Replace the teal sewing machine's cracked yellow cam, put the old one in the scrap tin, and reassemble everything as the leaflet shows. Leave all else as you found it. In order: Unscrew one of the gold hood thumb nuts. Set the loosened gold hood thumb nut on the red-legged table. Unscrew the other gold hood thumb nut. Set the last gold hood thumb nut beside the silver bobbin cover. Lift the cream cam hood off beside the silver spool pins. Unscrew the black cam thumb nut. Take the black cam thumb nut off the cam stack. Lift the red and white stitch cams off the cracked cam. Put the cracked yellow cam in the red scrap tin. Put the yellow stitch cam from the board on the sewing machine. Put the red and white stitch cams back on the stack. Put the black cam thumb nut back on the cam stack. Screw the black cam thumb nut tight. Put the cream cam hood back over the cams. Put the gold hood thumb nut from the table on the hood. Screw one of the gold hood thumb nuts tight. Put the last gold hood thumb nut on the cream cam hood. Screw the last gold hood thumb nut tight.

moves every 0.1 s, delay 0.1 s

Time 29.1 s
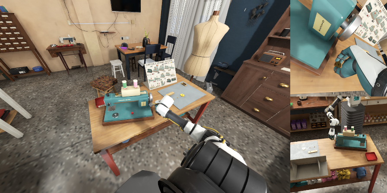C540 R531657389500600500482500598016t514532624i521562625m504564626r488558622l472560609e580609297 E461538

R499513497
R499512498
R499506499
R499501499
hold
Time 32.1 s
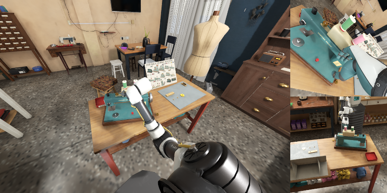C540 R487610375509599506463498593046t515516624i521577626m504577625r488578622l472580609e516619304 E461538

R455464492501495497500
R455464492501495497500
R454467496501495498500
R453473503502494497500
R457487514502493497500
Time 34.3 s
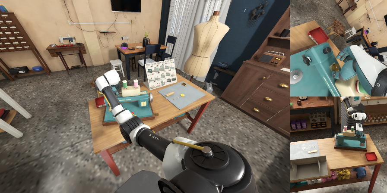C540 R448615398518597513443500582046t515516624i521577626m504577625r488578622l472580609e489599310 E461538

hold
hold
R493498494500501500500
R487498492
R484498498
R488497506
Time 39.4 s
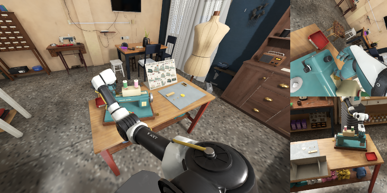C540 R444614399518597514443499582034t519527623i521577626m504577625r488578622l472580609e488597310 E461538

Rt495487501
Rt493491500
Rt496498500
Rt498502500
R499498497
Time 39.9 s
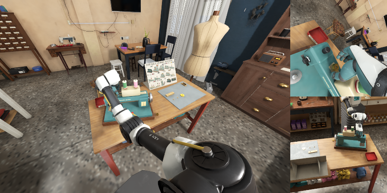C540 R448615399518597513443500582049t515513624i521577626m504577625r488578622l472580609e489599310 E461538

R500498497t500503500
R500498497
hold
hold
hold
R503498509
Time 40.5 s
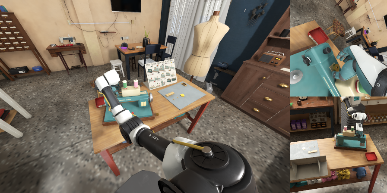C540 R448614398518597513443500582046t515516625i521577626m504577625r488578622l472580609e489599310 E461538

R505498520
R497498524t500501500
R486498520t500505500
R476498503
R474498487t503505500
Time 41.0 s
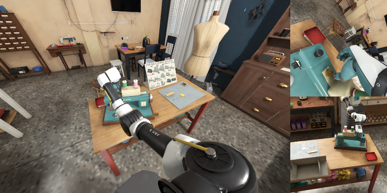C540 R445614407519597513443500582047t513515625i521577626m504577625r488578622l472580609e486589315 E461538

R486499475
R502499472t505499500
R516498482t501497500
R523498495
R522499509t497496500
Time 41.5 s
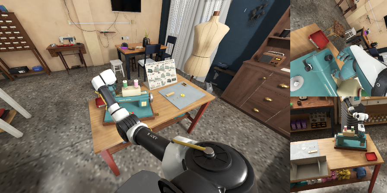C540 R444614399518597513443499582043t519519624i521577626m504577625r488578622l472580609e488597310 E461538

R515499519t495497500
R500499524t493501500
R486498520t495506500
R476498503
R475497486t501505500
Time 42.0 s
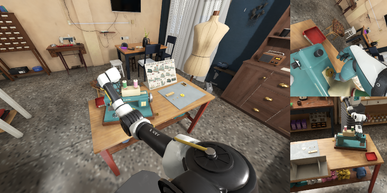C540 R445615407519597513443500582048t512514625i521577626m504577625r488578622l472580609e486589315 E461538

R486498475
R501499473t506499500
R516500481t505495500
R524499493t503491501
R524499508t499490501
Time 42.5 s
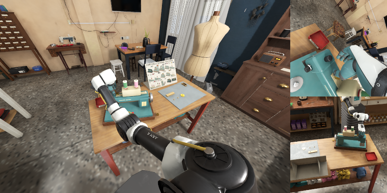C540 R444614399518597513443499582039t519523623i521577626m504577625r488578622l472580609e488597310 E461538

R517500519t495491501
R503500524t490497500
R488499521t491505500
R476498505t495508500
R474498487t500506500
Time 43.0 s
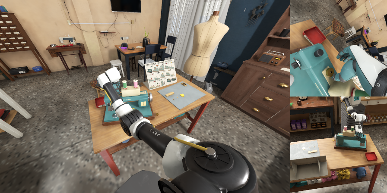C540 R446615407519597513443500582052t512510624i521577626m504577625r488578622l472580609e488591315 E461538

R486498474t503504500
R503499472t504500500
R518499482t503498500
R524498493t501499500i500499500r500498500l500498500
R521496494497500503500t499499500i500498500m500498500
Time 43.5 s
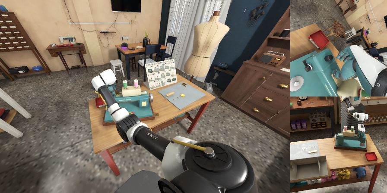C540 R444614399518597513443499582044t517518624i521577626m504577625r488578622l472580609e488597310 E461538

R514495489495500507500t498502500
R506495489496500506500
R502497493498500502500
R499497497
hold
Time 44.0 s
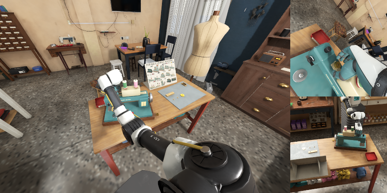C540 R448613395512599508443500582042t515518624i521575626m504576625r488576622l472578609e491601310 E461538

hold
hold
hold
R501498500
hold
R501498500
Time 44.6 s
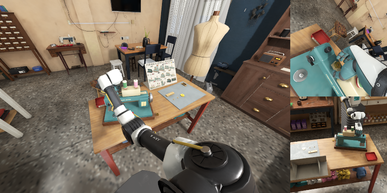C540 R449613395512599508443500582042t515518624i521575626m504576625r488576622l472578609e491601310 E461538

hold
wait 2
R499498498t500502500i500498500r500497500l500498500
Rt500508499i500495499m500498500r500493500l500494500
R499498498t500510500i500489500m500489500r500489500l500489500
R499499498t500511500i500488500m500488500r500488500l501487500
